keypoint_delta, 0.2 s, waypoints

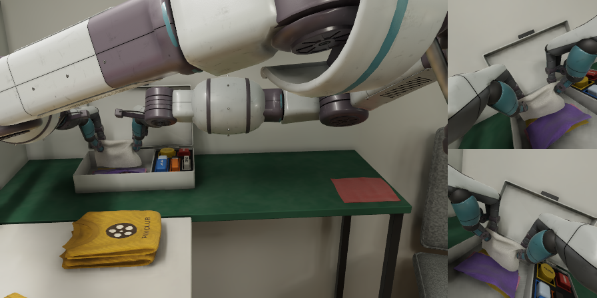R -261 428 1219, -29 91 30, -17 -36 92, 0, tips 22 49 154, 24 68 156, 9 56 79. L -369 428 1215, 24 91 35, -4 37 -93, 0, tips 20 -46 154, 25 -65 155, 9 -56 78. Base. Camera 519, 0 35 94, 100 1 0

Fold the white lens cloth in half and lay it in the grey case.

R501505486501502496499499504t501512496i502488496m500500500 L501504485499500498499501498t501489497i502511496m500500501 B499500500
